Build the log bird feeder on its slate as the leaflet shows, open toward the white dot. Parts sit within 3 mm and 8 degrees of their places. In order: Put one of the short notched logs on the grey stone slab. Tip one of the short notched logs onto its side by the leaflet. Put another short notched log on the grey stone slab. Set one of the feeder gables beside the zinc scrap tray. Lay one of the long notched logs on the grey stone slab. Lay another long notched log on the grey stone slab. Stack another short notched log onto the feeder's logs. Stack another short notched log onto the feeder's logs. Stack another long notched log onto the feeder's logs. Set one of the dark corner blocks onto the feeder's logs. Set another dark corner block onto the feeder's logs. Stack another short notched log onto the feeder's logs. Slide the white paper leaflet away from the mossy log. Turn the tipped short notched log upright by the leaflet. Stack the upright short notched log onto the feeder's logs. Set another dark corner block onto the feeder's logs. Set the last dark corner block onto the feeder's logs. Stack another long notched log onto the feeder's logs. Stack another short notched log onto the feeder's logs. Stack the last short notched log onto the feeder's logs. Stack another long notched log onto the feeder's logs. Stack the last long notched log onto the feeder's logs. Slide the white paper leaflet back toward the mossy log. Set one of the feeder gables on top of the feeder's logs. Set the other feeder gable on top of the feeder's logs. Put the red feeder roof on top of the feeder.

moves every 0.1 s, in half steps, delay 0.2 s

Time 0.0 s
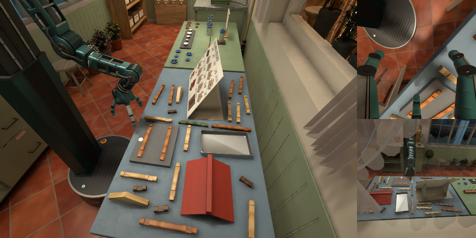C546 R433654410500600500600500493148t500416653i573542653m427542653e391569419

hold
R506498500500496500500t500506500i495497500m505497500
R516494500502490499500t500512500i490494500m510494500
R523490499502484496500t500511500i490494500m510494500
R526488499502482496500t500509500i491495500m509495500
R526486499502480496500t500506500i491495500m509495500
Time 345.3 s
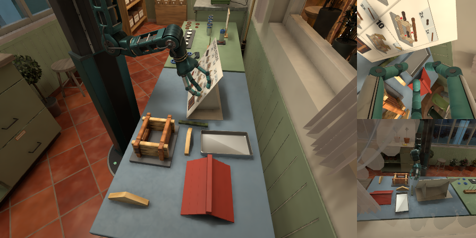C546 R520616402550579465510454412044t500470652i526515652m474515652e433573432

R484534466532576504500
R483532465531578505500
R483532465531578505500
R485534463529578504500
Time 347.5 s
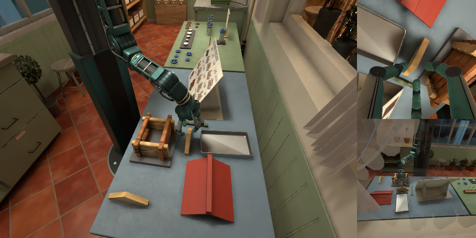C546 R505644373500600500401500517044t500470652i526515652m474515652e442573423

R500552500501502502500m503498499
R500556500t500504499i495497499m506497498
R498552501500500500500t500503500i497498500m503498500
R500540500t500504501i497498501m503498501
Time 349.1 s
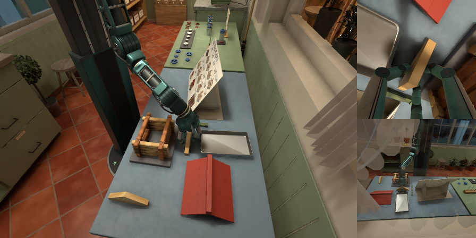C546 R504660373500600500402500518023t500477653i517510652m486508653e447571418

Rt500506498i497498499m505497498
Ri499499499m504497498
Ri499499499m503497498
R500498500
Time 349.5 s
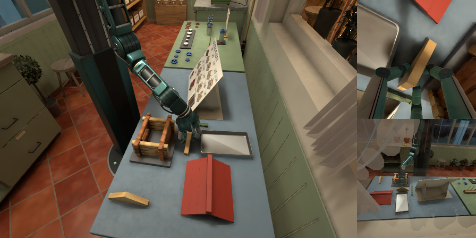C546 R504660373500600500402500518019t500477653i514508651m488507652e447571418

R500482500
R500462500501498502500i499498499m502497498
R501438504504490507500i499498499m502497498
R499420511507478515500i499498499m502496498
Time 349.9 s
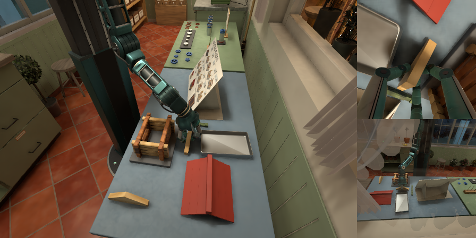C546 R505656373499600500401499517019t500477653i514508651m488507652e446572420

R496412520508456519500i499498500m502496499
R494414526508436519500i499498500m502496499
R492426531502424512500i499497499m502496499
R491440529495418504500i499497499m502496498
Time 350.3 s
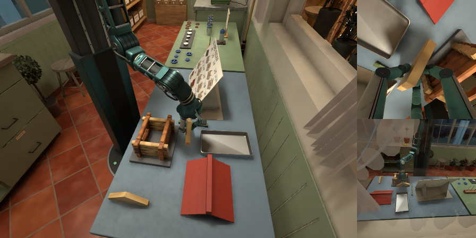C546 R503639377487599503401488488019t500477653i514508651m488507652e446572420

R488456526489418496500i500497499m501496498
R488464523484418493500t500507497i500497499m501496498
R487470522482420491500i500497499m501496499
R487476519479422491500i500497499m501496499
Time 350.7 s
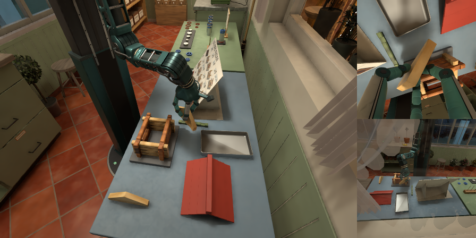C546 R501629382491599487424485436019t500477653i514508651m488507651e444572423

R487482516476422494500i500497499m501496499
R486484514475422495500i500497500m502496499
R485486513472422498500i500497500m502496499
R485490510470424499500i500497500m502496499
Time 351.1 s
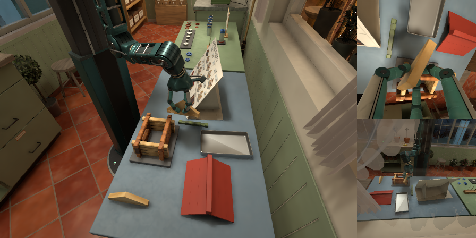C546 R499624385509595470469474408019t500477653i514508651m488507652e438573429

R487492509470424502500i500496499m501496499
R487494509470426505500i500496499m501496498
R485496507471426509500i500496499m501496498
R484498506471424512500i501497499m501496498
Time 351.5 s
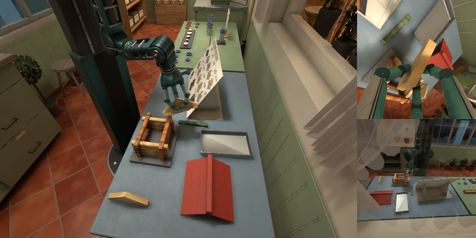C546 R496622387529587460521454414019t500477653i514508651m488507652e431573434

R484498506470424515500i501497499m501496499
R484500503470424517500i500496499m501496499
R484502503473424518500i500496500m501496499
R484502503476424521500i500496500m502496499
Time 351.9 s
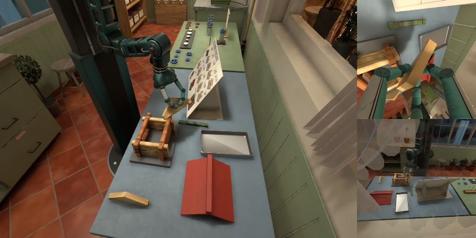C546 R493622388542582462565443449019t500477653i514508651m488507651e426573438

R483502501478424524500i500496500m502496499
R483504501482424526500i500496499m502496499
R483504501486424527500i500496499m501496499
R481506503489424528500i500496499m501496499
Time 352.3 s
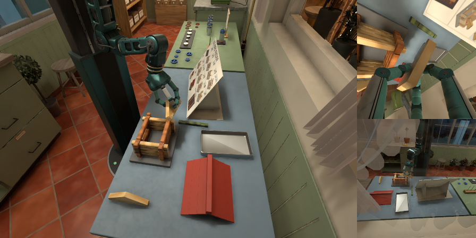C546 R489622389547584474588452502019t500477653i514508651m488507652e423572439

R482506500492424528500i501497499m501496498
R480506501495422528500i501497499m502496498
R480506501499422527500i500496500m501496499
R479510503502422527500i500496500m501496499
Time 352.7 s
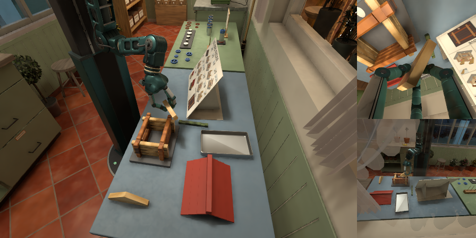C546 R485624389538592494580470553019t500477653i514508651m488507651e423573439

R477512501502424527500i500496500m501496499
R473512502501426528500i500496499m502496499
R467516502499434527500i500496499m502496499
R466522503497446521500i500496499m502496499
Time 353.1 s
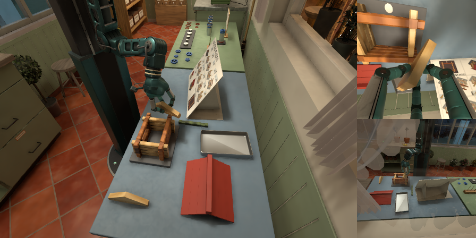C546 R480626390517598511544482588019t500477653i514508651m488507652e425573439

R469524500496464514500i501496499m502496498
R474522501495482507500i501496499m502496498
R484514500497494503500i500496499m501496498
Ri500496500m501496499
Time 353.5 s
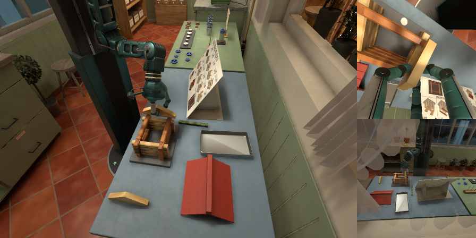C546 R473631390502599512519488597019t500477653i514508651m488507652e422572441

Ri500496500m501496499
R500500500500500500500i500496499m501496499
R500500500i500496499m502496499
Ri500496499m502496499
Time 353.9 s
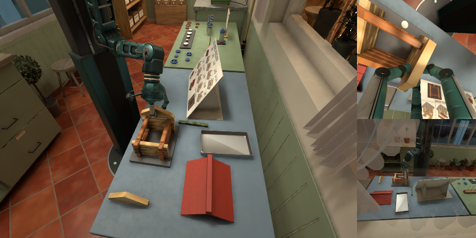C546 R472632390502599511518488598019t500477653i514508651m488507652e422572441

Ri501497499m502496498
Ri501497499m502496498
Ri500496499m501496498
Ri500496500m501496499
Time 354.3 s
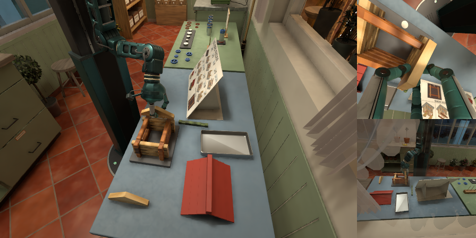C546 R472632390502599511518488598019t500477653i514508651m488507652e422572441

R500500500500498500500i500496500m501496499
R498506501502494499500i500496500m501496499
R497510503502492499500i500496499m502496499
R498512504i500496499m502496499
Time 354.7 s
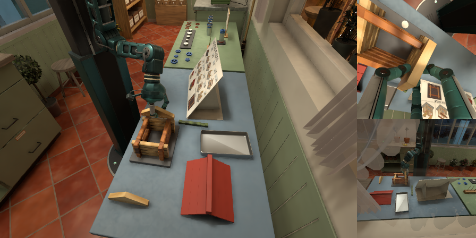C546 R472632390502599512517488598019t500477653i514508651m488507652e422572441

R500510503i500496499m502496499
R500506500i501496499m502496498
Ri501497499m502496498
R499502498i501496499m501496498
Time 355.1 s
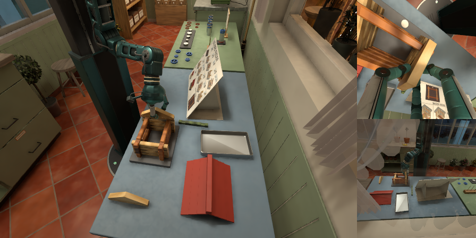C546 R472634391502599512514488598019t500477653i514508651m488507652e421572442

R497502500i500496500m501496499
R502502499500498500500i500496500m501496499
R505500496500496500500i500496500m501496499
R502500496500500500500i500496499m502496499
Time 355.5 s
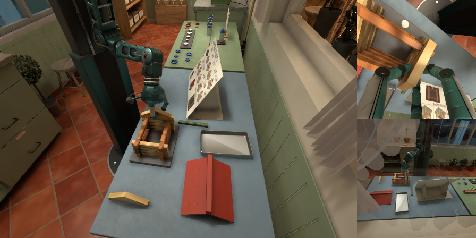C546 R472635390502599512514488598019t500477653i514508651m488507652e421572442

R497500497500506500500i500496499m502496499
R497502500500502500500i500496499m502496499
R498504501i501496499m502496498
R500504503i501497499m502496498
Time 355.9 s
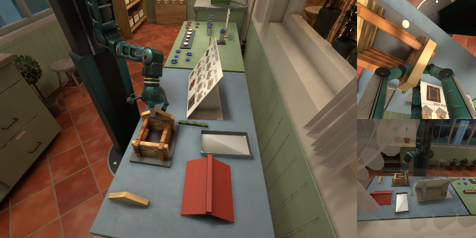C546 R472635390502599512515488598019t500477653i514508651m488507652e422572442

R501504504i500496499m501496498
Ri500496500m501496499
R500502503i500496500m501496499
Ri500496499m501496499
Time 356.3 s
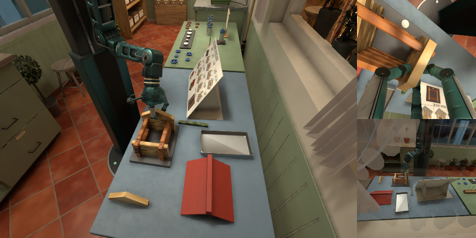C546 R472636390502599512514488598019t500477653i514508651m488507652e422572442

Ri500496499m502496498
Rt500506498i500497499m502497499
Rt500502499i500499500m501499500
Rt500499500m499500500
Rt500499500i501501500m499501500
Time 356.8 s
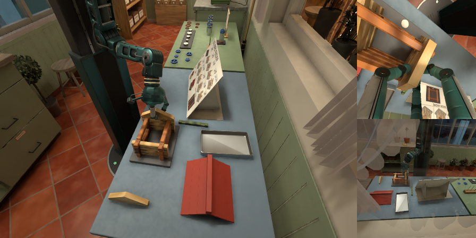C546 R472636391502599512514488598020t500477653i514508651m488507652e421572442

Rt500499500i502501500m498501500
Rt500498500i503502500m497502500
hold
hold
